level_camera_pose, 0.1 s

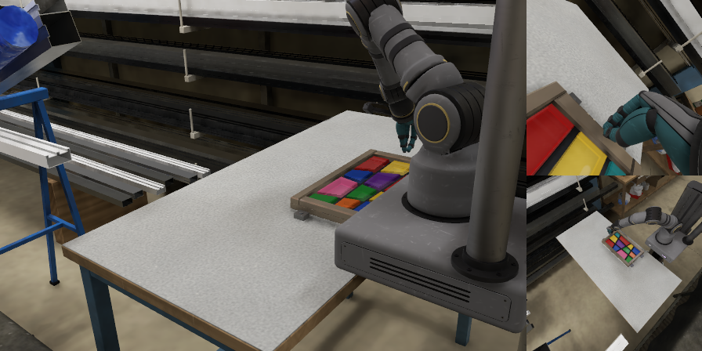R 358 510 1345, 0 100 0, 63 0 78, 0, tips 12 34 103, 17 41 105, 4 41 104. Base. Camera 575, -2 39 92, 100 4 0
R590628586500600500563500578000t500500500i500500500m500500500 B500500500

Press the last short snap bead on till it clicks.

R589626586t501501499i500502500m500506501
